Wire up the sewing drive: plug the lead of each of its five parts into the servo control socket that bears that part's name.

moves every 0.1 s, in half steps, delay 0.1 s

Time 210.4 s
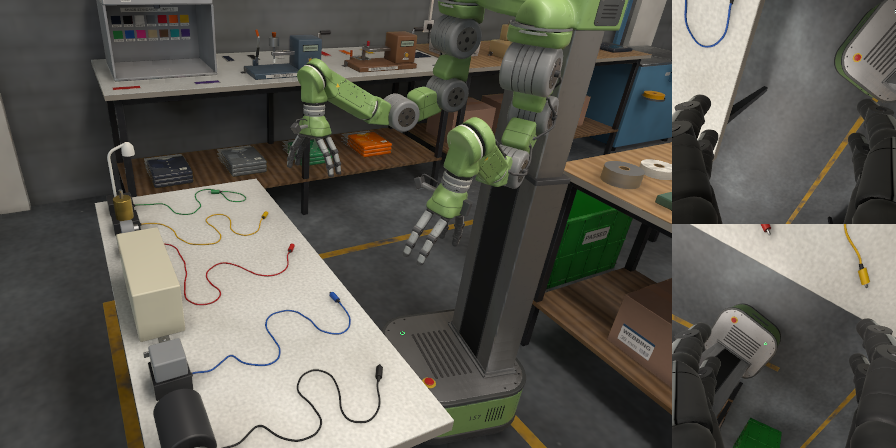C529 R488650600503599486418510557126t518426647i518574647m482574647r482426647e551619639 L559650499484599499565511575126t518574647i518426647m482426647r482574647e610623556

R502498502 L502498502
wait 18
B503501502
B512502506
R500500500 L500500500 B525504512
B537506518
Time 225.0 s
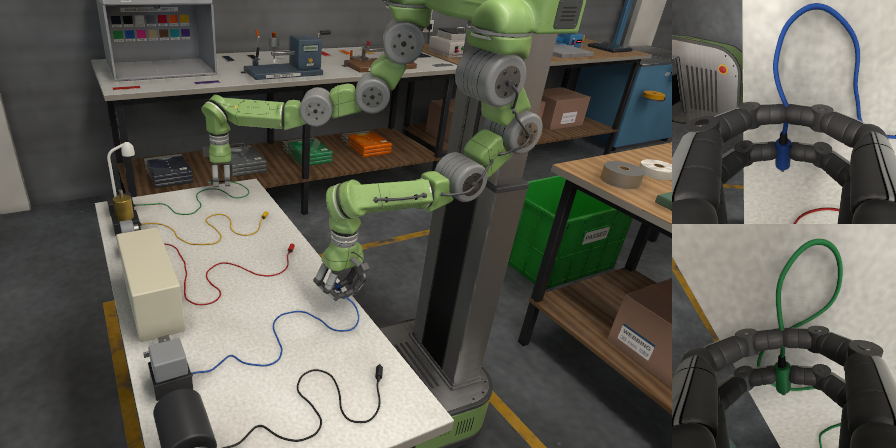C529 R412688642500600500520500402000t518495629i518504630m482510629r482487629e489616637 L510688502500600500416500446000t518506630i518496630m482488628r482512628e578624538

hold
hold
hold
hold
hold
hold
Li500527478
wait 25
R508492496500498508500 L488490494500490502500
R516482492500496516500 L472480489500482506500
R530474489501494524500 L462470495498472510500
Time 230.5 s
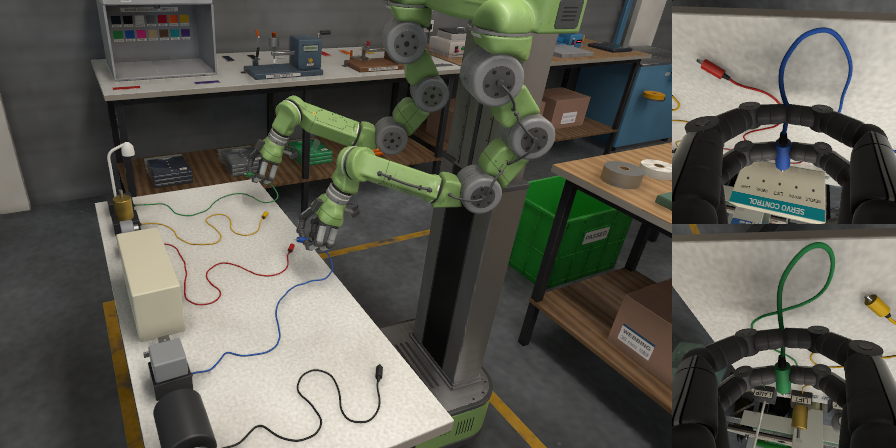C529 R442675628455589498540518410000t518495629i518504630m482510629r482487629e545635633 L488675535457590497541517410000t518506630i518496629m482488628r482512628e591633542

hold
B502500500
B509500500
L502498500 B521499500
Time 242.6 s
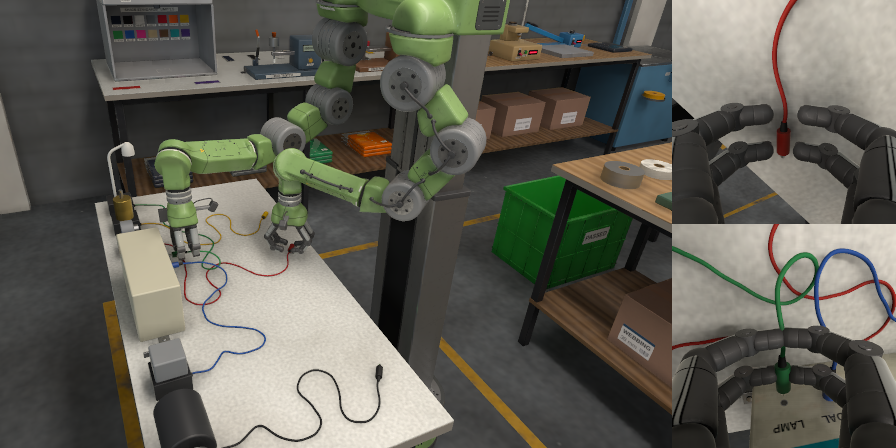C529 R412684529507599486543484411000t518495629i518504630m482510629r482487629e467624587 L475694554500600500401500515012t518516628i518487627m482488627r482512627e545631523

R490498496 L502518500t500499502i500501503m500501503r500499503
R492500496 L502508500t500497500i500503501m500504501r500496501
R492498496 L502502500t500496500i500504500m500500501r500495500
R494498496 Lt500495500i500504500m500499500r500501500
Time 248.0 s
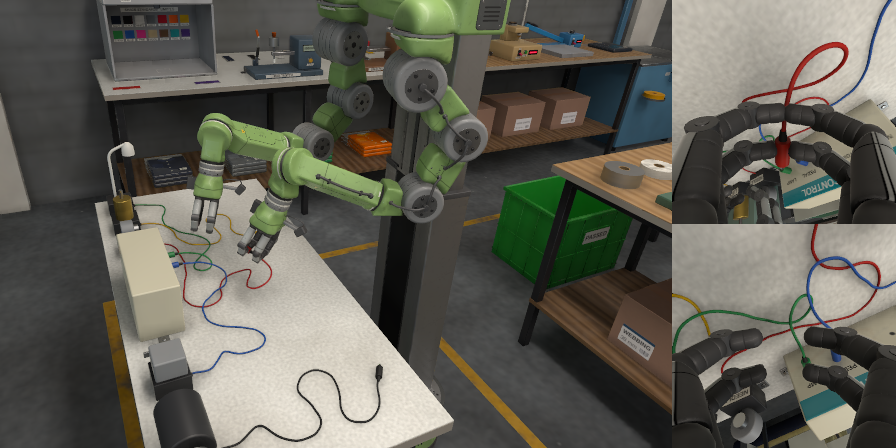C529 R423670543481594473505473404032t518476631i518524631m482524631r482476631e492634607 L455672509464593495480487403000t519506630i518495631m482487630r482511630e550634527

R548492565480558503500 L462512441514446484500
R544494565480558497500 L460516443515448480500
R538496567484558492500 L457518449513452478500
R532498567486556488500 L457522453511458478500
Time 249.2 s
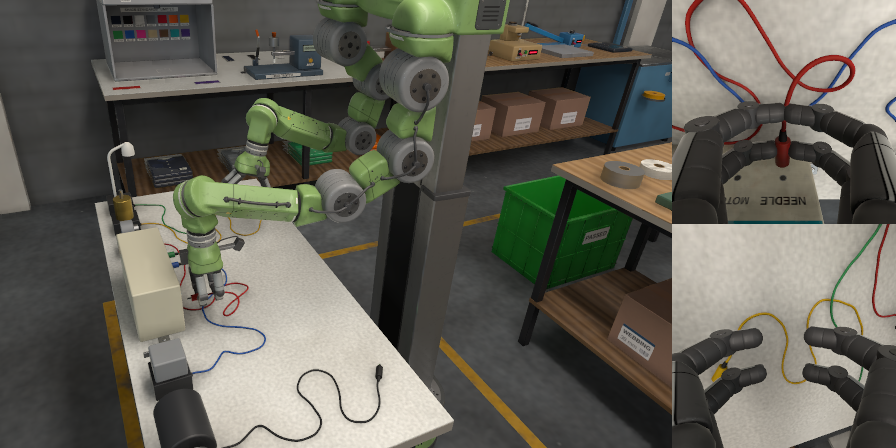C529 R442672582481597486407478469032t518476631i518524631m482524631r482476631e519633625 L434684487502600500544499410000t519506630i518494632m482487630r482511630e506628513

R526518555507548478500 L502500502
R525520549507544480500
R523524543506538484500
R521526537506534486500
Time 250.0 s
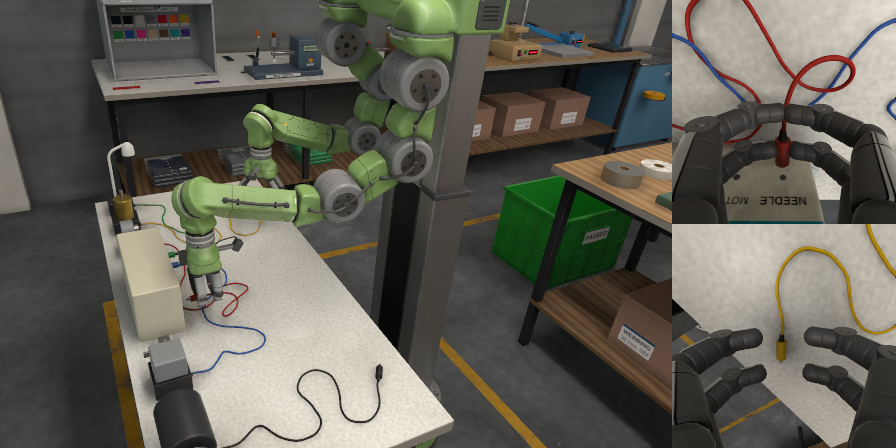C529 R450681598498600499401499515032t518476631i518524631m482524631r482476631e523633623 L434684487501600500544500410000t519506630i518494632m482487630r482511630e506628513

R506510508502506498500
hold
L502498500
hold
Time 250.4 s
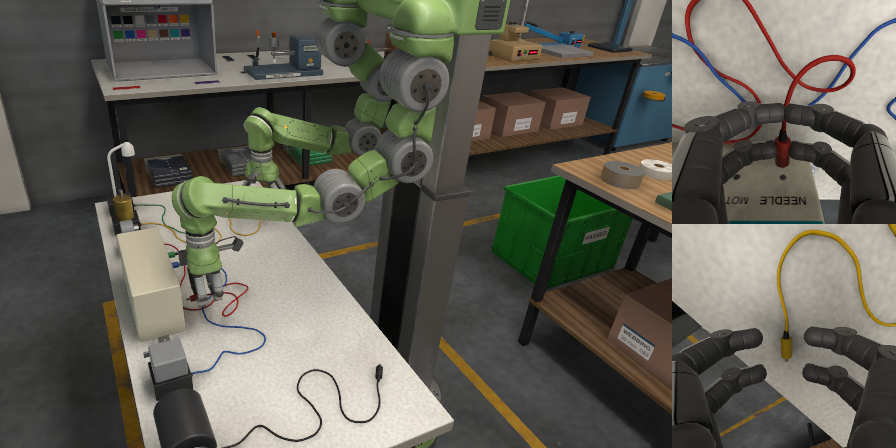C529 R451683599500600500402500519032t518476631i518524631m482524631r482476631e523633623 L434684487501600500544500410000t519506630i518494632m482487630r482511630e506628513

hold
R502500500
L504498502
L506496502
hold
L502498502
hold
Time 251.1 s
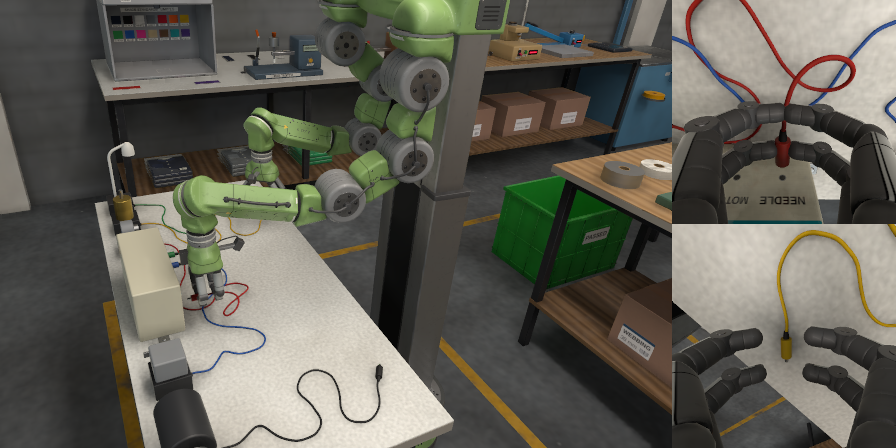C529 R451683599500600500402500519032t518476631i518524631m482524631r482476631e523633623 L435683487501600500544500410000t519506630i518494632m482487630r482511630e506628513

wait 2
L494500496
L488500492
L488500492502500502500
L490498494
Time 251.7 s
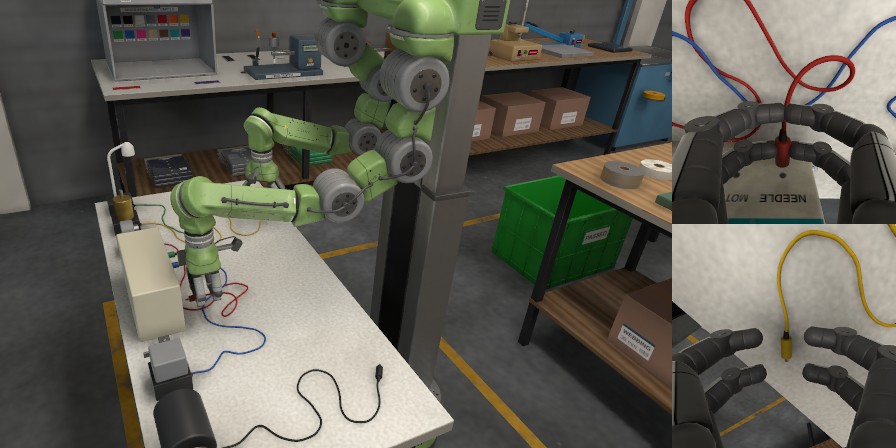C529 R451683599500600500402500519032t518476631i518524631m482524631r482476631e523633623 L433684486501600500544500410000t519506630i518494632m482487630r482511630e504627512

L492500494
L492498496
L494498496
L492498496
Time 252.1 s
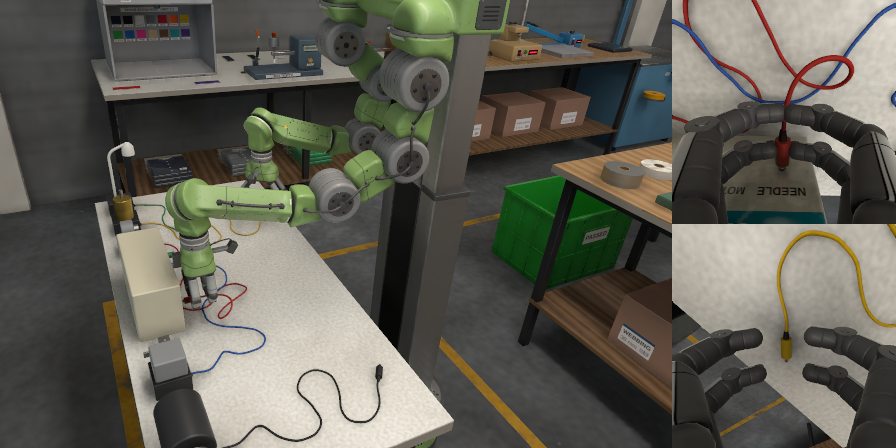C529 R451683599500600500402500519032t518476631i518524631m482524631r482476631e523633623 L431684485501600501544501410000t519506630i518494632m482487630r482511630e503627511

L490498494
L486496494
L484496492
L482496489
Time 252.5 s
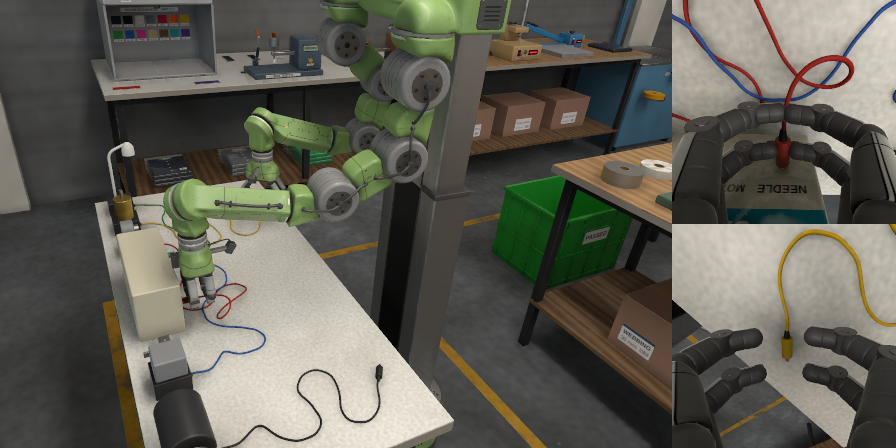C529 R451683599500600500402500519032t518476631i518524631m482524631r482476631e523633623 L430684485501600501544501410000t519506630i518494632m482488630r482511630e502626511

L478496487
L476496485498500500500
L480496489
hold
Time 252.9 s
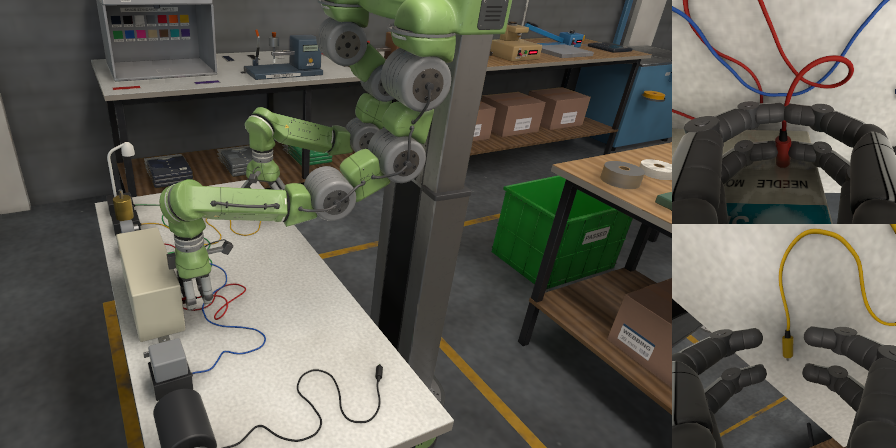C529 R452683599500600500402500519032t518476631i518524631m482524631r482476631e523633623 L429684484501600501545501411000t519506630i518494632m482488629r482511629e500626510

L486496492
L490496494
hold
L490496494
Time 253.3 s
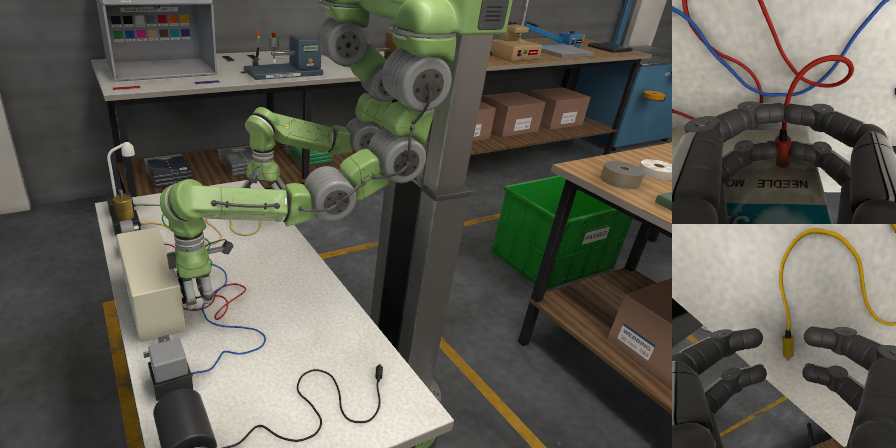C529 R452683599500600500402500519032t518476631i518524631m482524631r482476631e523633623 L429684484501600501545501410000t519506630i518494632m482488629r482511629e500626510

hold
hold
R496516500t500505500i500495500m500495500r500505500
R494534500t500506498i500492497m500493497r500508497
R494544500500502500500t500503500i500498500m500498500r500502500
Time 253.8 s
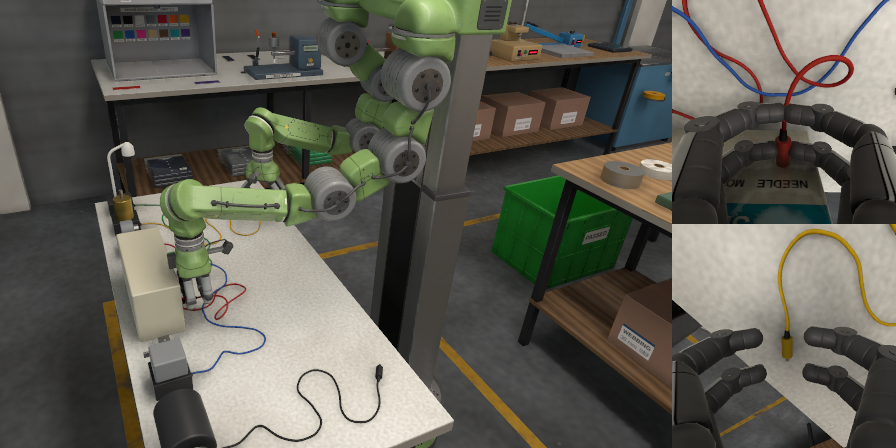C529 R451684599500600500402500519031t518477631i518523631m482523631r482477631e523634623 L429684484501600501545501410000t519506630i518494632m482488629r482511630e500626510

R494544500t500502499i500495498m500496498r500504498
R496540500t500507497i500488495m500488495r500511495
R498534498t500502500i500497501m500497501r500503501
R498526498t500502501i500497502m500497502r500503502
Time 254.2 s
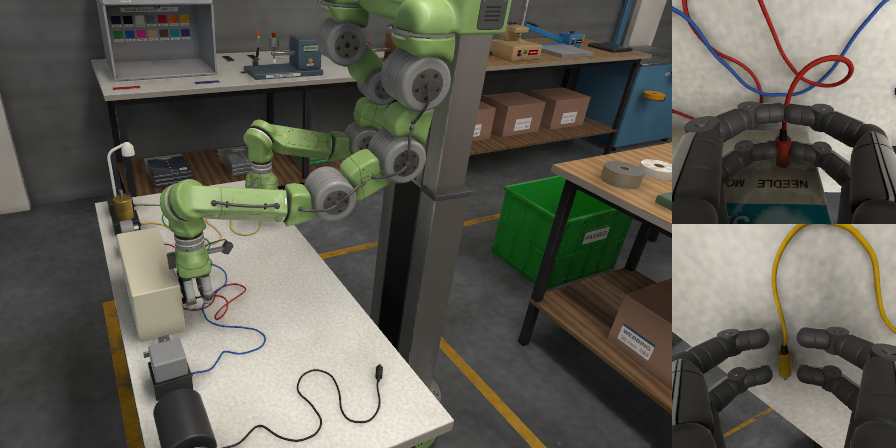C529 R451693599500600500402500520013t518484629i518513628m482514627r482486627e523637623 L429684484501600501545500410000t519506630i518494632m482488629r482511629e500626510

R498520500t500501502i500499503m500499503r500501503
Rt500503501i500496501m500497501r500504501
Rt500504500i500495500m500496500r500500501
Rt500505500i500495500m500501500r500499500
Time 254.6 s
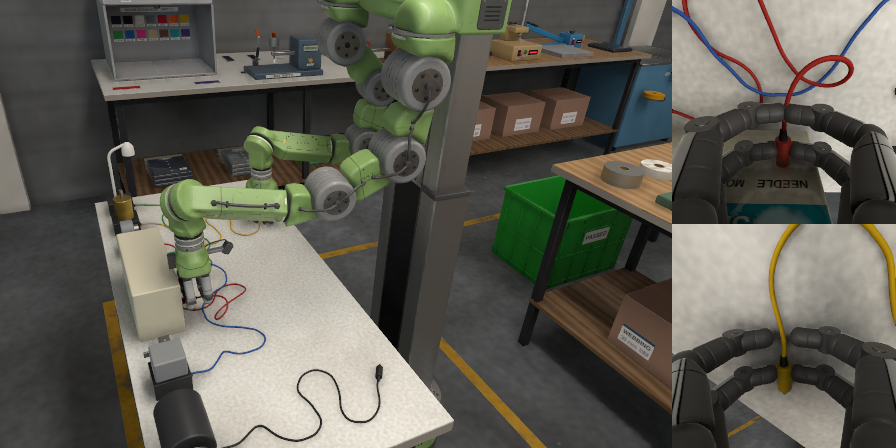C529 R450696599500600500402500520009t518486631i518511631m482513630r482487631e523637623 L429684484501600501545501410000t519506630i518494632m482488630r482511630e500626510

Rt500505500i500495500m500501500
Rt500504500i500495500
Rt500504500i500495500
Rt500504499i500494499
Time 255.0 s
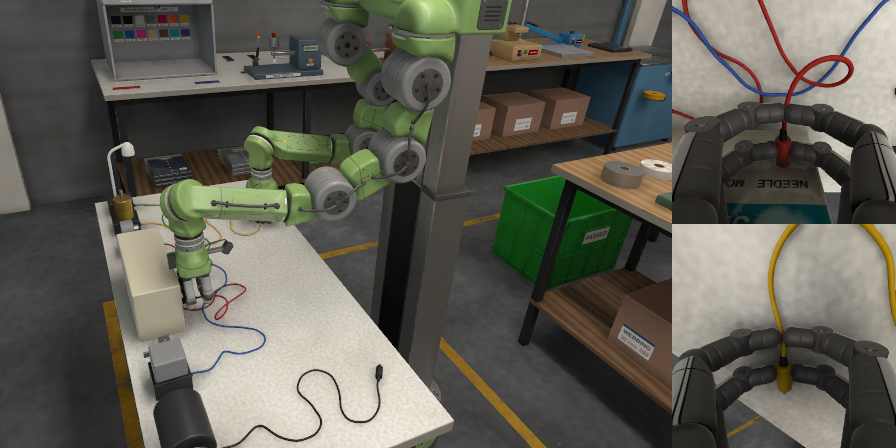C529 R450696599500600500402500520000t518491631i518507631m482514630r482486630e523637623 L429684484501600501545500410000t519506630i518494632m482488629r482511629e500626510

Rt500505499i500494499
Rt500505496i500492495m500494497r500506497
Rt500512491i500481486m500482490r500518490
Rt500519484i500472475m500474481r500526481
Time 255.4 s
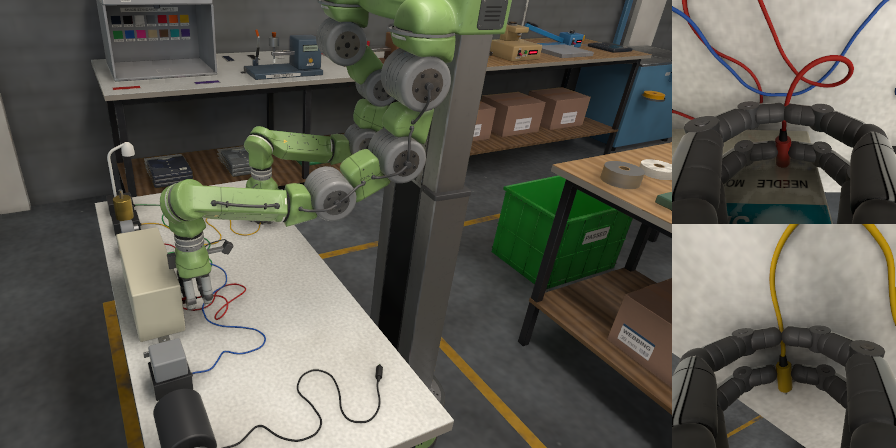C529 R450696599500600500402500520000t518491632i518506633m482513630r482486630e523637623 L429684484501600501545501410000t519506630i518494632m482488629r482511629e500626510

Rt500520483i500471473m500473480r500527480
R498498498t500519484i500471474
R498492498
R498484498
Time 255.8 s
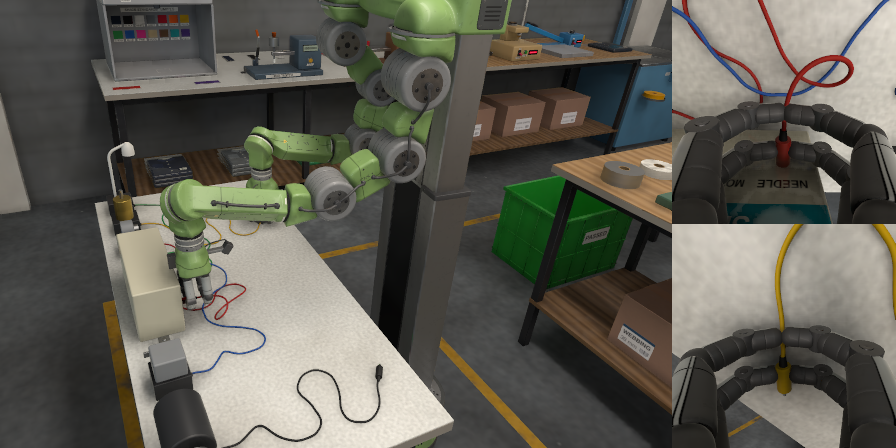C529 R451696599500600500402500520000t518492631i518506632m482511629r482487629e524637623 L429684484501600501545500410000t519506630i518494632m482488629r482511629e500626510

R498478500
R498474500
R498472500
R498476498
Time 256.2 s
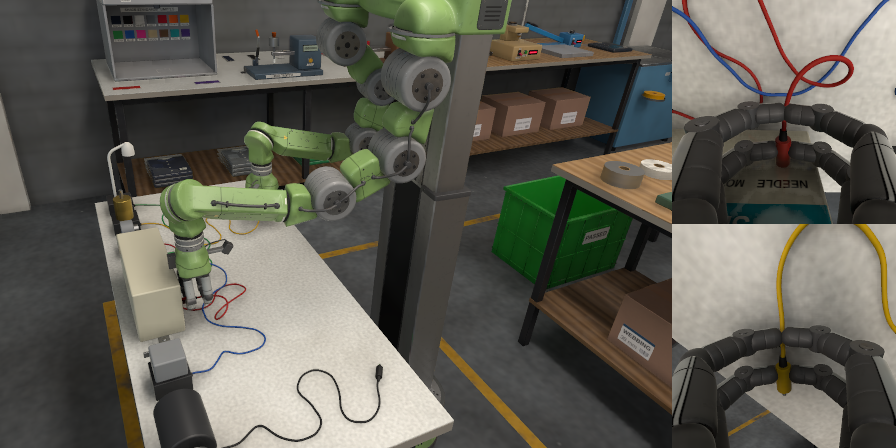C529 R451692599499600500402500520000t518492631i518506632m482511629r482487629e523636623 L429684484501600501545500410000t519506630i518494632m482488629r482511629e500626510

R498482498
R498490498
hold
hold
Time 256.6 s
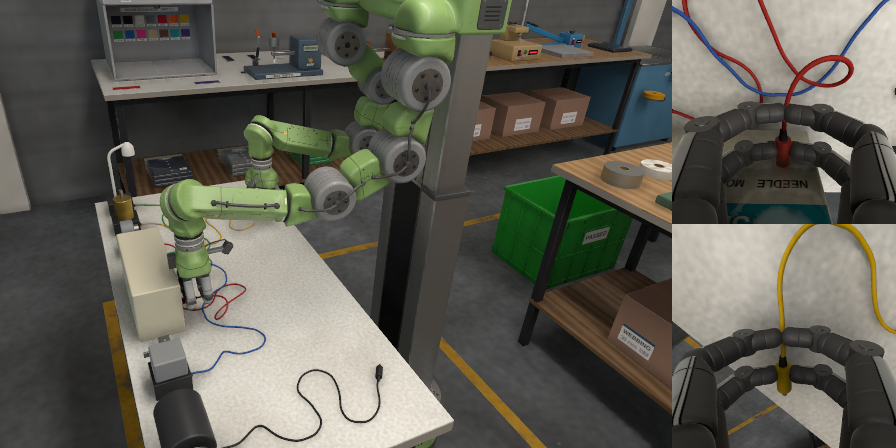C529 R450688599499600500402500520000t518492631i518506631m482511629r482487629e523636623 L429684484501600501545500410000t519506630i518494632m482488629r482511629e500626510

hold
hold
hold
R496502498
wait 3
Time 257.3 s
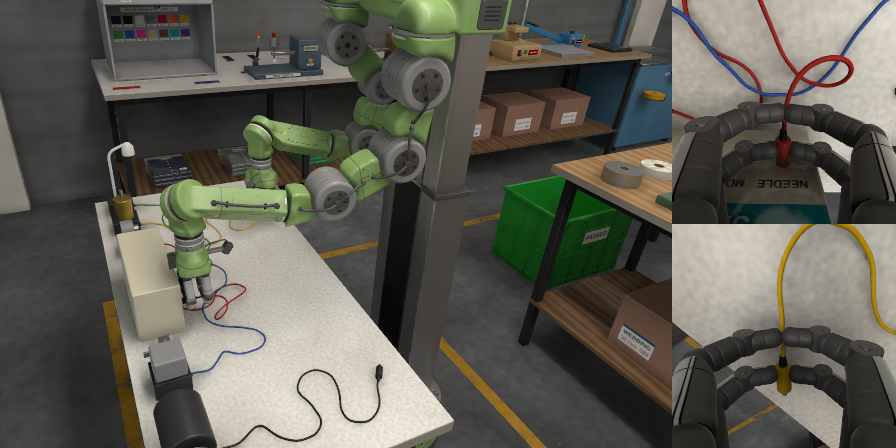C529 R450688599500600500402500520000t518492631i518506631m482511629r482487629e523636623 L429684484501600501545500410000t519506630i518494632m482488629r482511629e500626510

R494492488498492502500 L494496496t500485488i500526477m500525483r500476483
R493484476496484506500 L500498498t500494494i500513488m500514491r500486491
R489474464494474512500 L500498500t500506500i500496497m500501499r500500499
R489468456492466514500 Lt500510501i500489499m500496501r500505501
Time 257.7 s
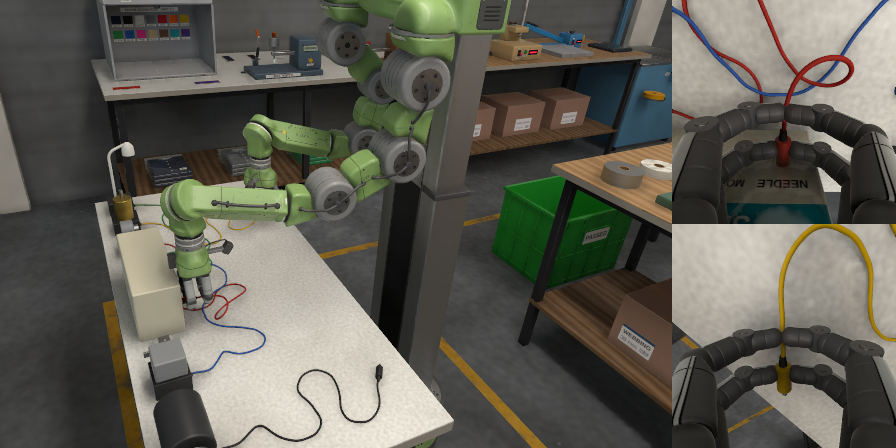C529 R449687597498600498401498515000t518492631i518506631m482511629r482487629e522636623 L429684484501600501544500410000t519506630i518495632m482488630r482511630e501626510

R490462444491458518500 Lt500510502i500487500m500495501r500506501
R488458434489454520500 Li500490501m500495501r500505501
R488460428491450522500 L504494500t500502501i500496501m500497501r500503501
R490462426491448524500 L506488502m500499500r500500501
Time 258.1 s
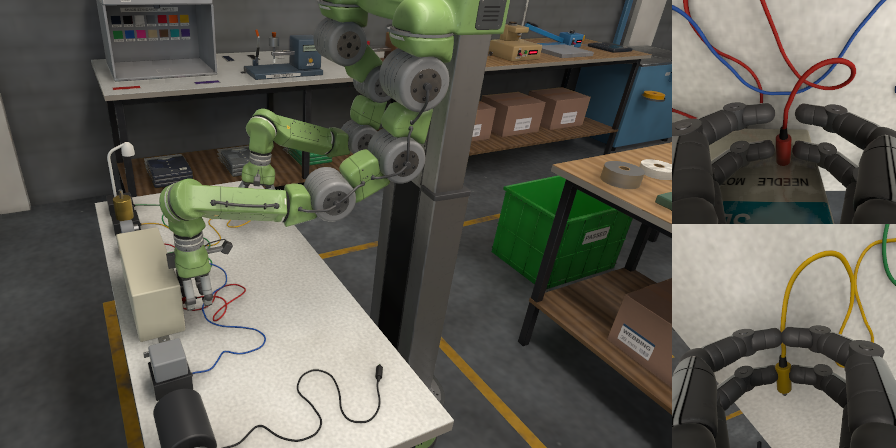C529 R446679584486598489403485483000t518492631i518506631m482511629r482487629e520636626 L429684484501600501544500410018t519517631i518483630m482483630r482517630e501626510

R492466424493446524500 L506480504t500499500i500501500m500501500r500499500
R494472424495446522500 L508474504t500502500i500498500m500498500r500502500
R492478422499444522500 L520464503500506502500t500507500i500493500m500493500r500507500
R494484420501444522500 L534458499500516502500t500507500r500507500
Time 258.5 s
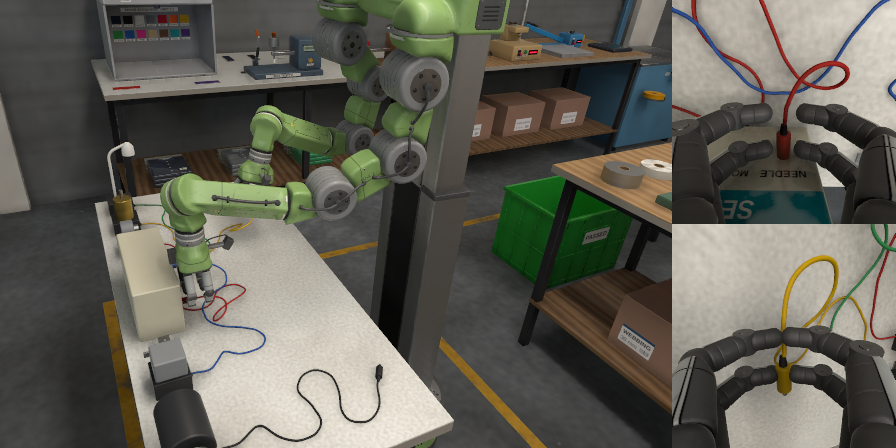C529 R444672567477595479420469449000t518492631i518506631m482511629r482487629e514637626 L430680485501600501544500410020t519518631i518482631m482482631r482518631e502625511

R494488418503446522500 L548458489498530502500i500495500m500495500
R494494420505446520500 L561464482498542504500
R492498420509446518500 L571474472498552504500
R490502418514446516500 L577482462496558502500
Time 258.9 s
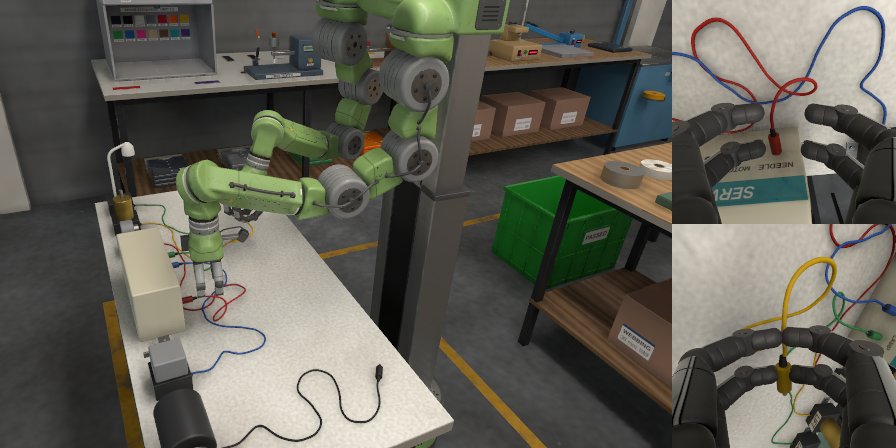C529 R442671550472592473451462422000t518492631i518506631m482511629r482487629e507638620 L440672482497600500522500402032t519524631i518476631m482476631r482524631e513625512

R488506418520446513500 L579488452496560502500
R484508422524448511500 L580492446496560500500
R480512423528450507500 L582494442496560498500
R476516427532452503500 L586496438496562498500
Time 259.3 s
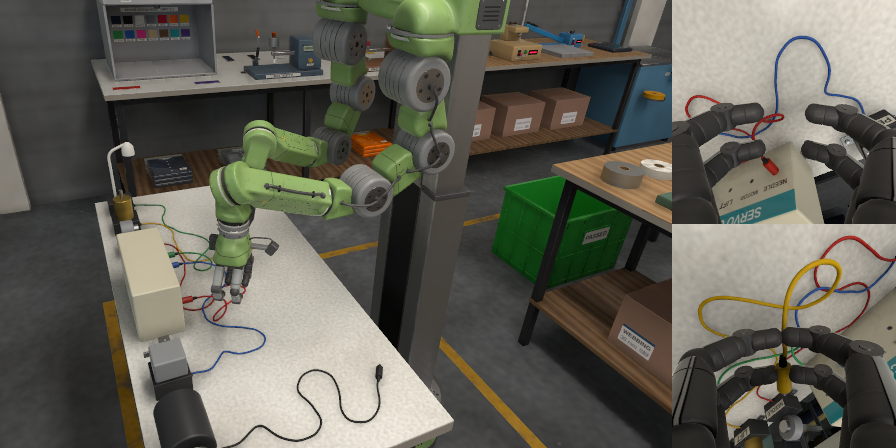C529 R439673534474594477487473405000t518492631i518506631m482511629r482487629e496637606 L456669472495600498480498402032t519524631i518476631m482476631r482524631e523624513

R474516431534456499500 L592498435496562498500
R472516437534460495500 L594498433496562496500
R472518445532464491500 L596500433498562496500
R469520451530468489500 L598504435498562496500
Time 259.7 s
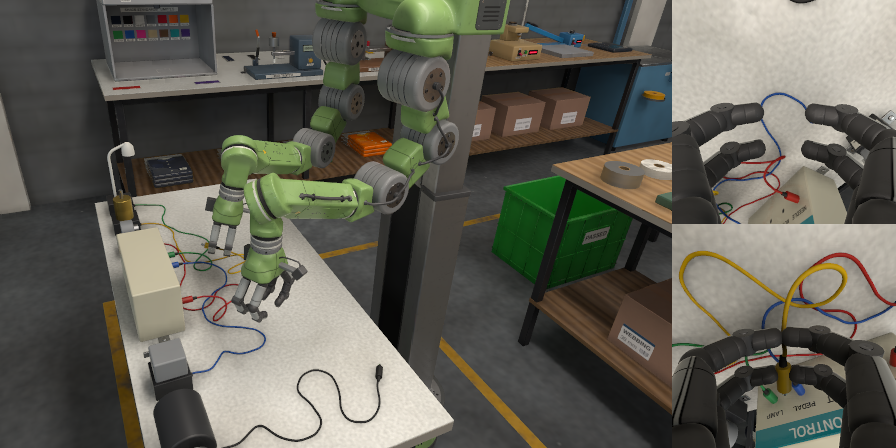C529 R433676520481598494517497401000t518492631i518506631m482511629r482487629e484629586 L474669458496600498440496420032t519524631i518476631m482476631r482524631e531621513

R471522459526472489500 L604508441498562494500
R471520467522476489500 L606510447498562494500e520492497
R473518475516482488500 L607512457498560496500
R473516479512486488500 L607516467498558496500
